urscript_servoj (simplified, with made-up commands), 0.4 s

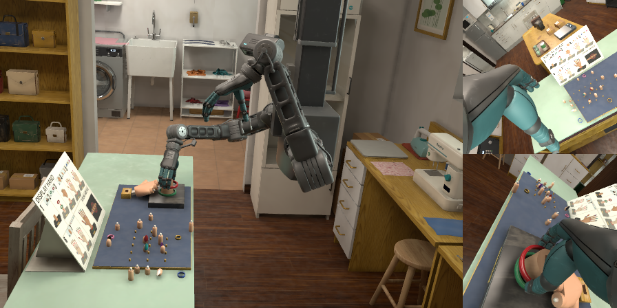R joints 41 47 -45 103 80 -69 -37, 513 -158 89, 4 0 -100, 26 97 1, 72, tips 15 5 125, 21 91 126, 4 92 125, -12 87 122. L joints 126 80 -62 109 99 -115 32, 338 408 561, 0 0 -100, -100 0 0, 96, tips 15 12 123, 21 -106 124, 4 -106 125, -13 -107 122. Torso joints 306. Base. Camera 455 1817 980, -9 -93 -35, -99 7 7
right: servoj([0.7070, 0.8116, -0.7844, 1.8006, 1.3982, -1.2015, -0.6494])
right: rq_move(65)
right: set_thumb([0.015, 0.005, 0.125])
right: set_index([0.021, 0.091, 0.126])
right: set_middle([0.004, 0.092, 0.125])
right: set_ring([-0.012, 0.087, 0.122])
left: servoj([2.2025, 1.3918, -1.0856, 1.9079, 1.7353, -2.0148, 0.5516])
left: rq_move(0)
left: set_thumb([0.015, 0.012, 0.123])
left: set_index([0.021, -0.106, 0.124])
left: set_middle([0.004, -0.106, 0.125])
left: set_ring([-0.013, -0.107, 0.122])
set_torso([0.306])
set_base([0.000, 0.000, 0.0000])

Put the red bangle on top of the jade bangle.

right: servoj([0.7045, 0.8051, -0.7870, 1.7890, 1.4029, -1.2019, -0.6539])
right: rq_move(105)
right: set_thumb([0.014, 0.021, 0.124])
right: set_index([0.020, 0.081, 0.126])
right: set_middle([0.004, 0.086, 0.124])
right: set_ring([-0.012, 0.084, 0.122])
